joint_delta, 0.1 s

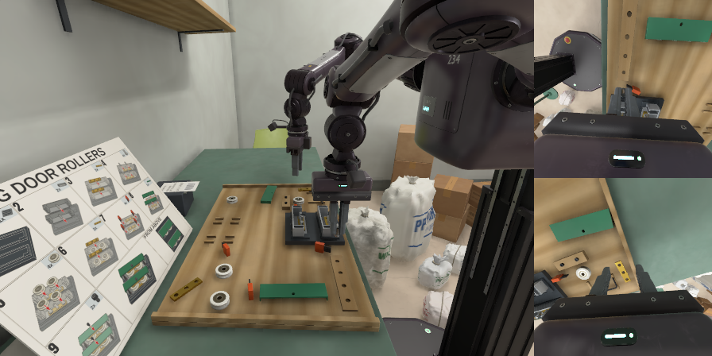R joints 117 56 -129 115 -70 7 -20, 425 -268 903, 0 0 -100, -26 -97 0, 45. L joints 108 34 -114 127 -71 4 91, 353 110 906, 0 0 -100, 100 0 0, 6. Torso joints 709. Base. Camera 459 624 1221, 7 -93 -36, -100 -7 -4

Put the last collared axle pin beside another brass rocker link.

R501500501500499501500500 L486401532452498521557494 B500500500
